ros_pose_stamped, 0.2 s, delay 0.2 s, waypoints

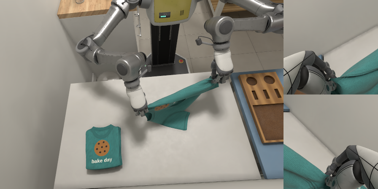R 712 -234 200, 0 0 -100, 98 17 0, 0, tips 19 50 131, 25 61 135, 7 57 134, -11 54 132. L 614 117 242, 0 0 -100, -98 -20 0, 0, tips 19 -52 131, 27 -63 136, 6 -61 134, -11 -56 131. Base. Camera 1007 -203 938, -45 -3 -89, 9 99 -8
right_pose: {position: {x: 0.7118, y: -0.2338, z: 0.1997}, orientation: {x: 0.642, y: 0.766, z: 0.000, w: 0.002}}
right_gripper: {position: 0.0000}
right_thumb: {thumb_x: 0.0187, thumb_y: 0.0499, thumb_z: 0.1313}
right_index: {index_x: 0.0252, index_y: 0.0607, index_z: 0.1353}
right_middle: {middle_x: 0.0069, middle_y: 0.0570, middle_z: 0.1338}
right_ring: {ring_x: -0.0110, ring_y: 0.0544, ring_z: 0.1316}
left_pose: {position: {x: 0.6143, y: 0.1172, z: 0.2422}, orientation: {x: 0.773, y: -0.634, z: -0.002, w: 0.001}}
left_gripper: {position: 0.0000}
left_thumb: {thumb_x: 0.0190, thumb_y: -0.0515, thumb_z: 0.1312}
left_index: {index_x: 0.0272, index_y: -0.0635, index_z: 0.1357}
left_middle: {middle_x: 0.0061, middle_y: -0.0612, middle_z: 0.1343}
left_ring: {ring_x: -0.0112, ring_y: -0.0561, ring_z: 0.1315}
base: {forward: 0.0000, left: 0.0000, turn_left: 0.000}

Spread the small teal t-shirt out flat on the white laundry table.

right_pose: {position: {x: 0.6881, y: -0.2507, z: 0.2429}, orientation: {x: 0.641, y: 0.768, z: 0.000, w: 0.001}}
right_thumb: {thumb_x: 0.0226, thumb_y: 0.0836, thumb_z: 0.1106}
right_index: {index_x: 0.0204, index_y: 0.0355, index_z: 0.1229}
right_middle: {middle_x: 0.0060, middle_y: 0.0466, middle_z: 0.1285}
right_ring: {ring_x: -0.0110, ring_y: 0.0553, ring_z: 0.1316}
left_pose: {position: {x: 0.5843, y: 0.0988, z: 0.2961}, orientation: {x: 0.779, y: -0.627, z: -0.002, w: 0.001}}
left_thumb: {thumb_x: 0.0229, thumb_y: -0.0837, thumb_z: 0.1108}
left_index: {index_x: 0.0209, index_y: -0.0376, index_z: 0.1233}
left_middle: {middle_x: 0.0056, middle_y: -0.0493, middle_z: 0.1286}
base: {forward: 0.0000, left: -0.0001, turn_left: 0.000}
